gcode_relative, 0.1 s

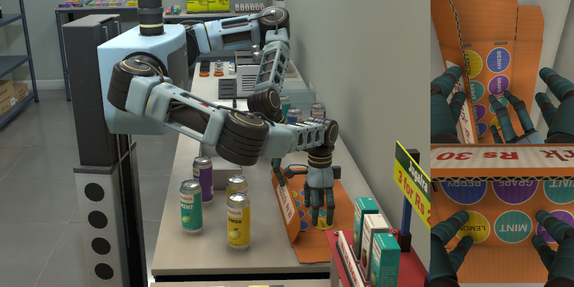R 482 -58 16, 1 0 -100, -22 98 0, 80, tips 19 -48 131, 19 48 131, -19 48 131, -19 -48 131. L 427 54 81, 44 10 -89, 87 19 45, 95, tips 19 53 131, 19 -58 132, -19 -58 132, -19 53 131. Base. Camera 468 -1331 699, -18 91 -36, 98 18 -3

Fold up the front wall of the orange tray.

T1 G91 G1 X0.0 Y0.0 Z0.0 A0.0 B0.0 C0.0 S78.0
T2 G91 G1 X3.6 Y0.7 Z-4.2 A0.0 B0.0 C0.0 S77.1
T2 M100 (index) 0.0 1.3 -0.2
T2 M100 (middle) 0.0 1.3 -0.3
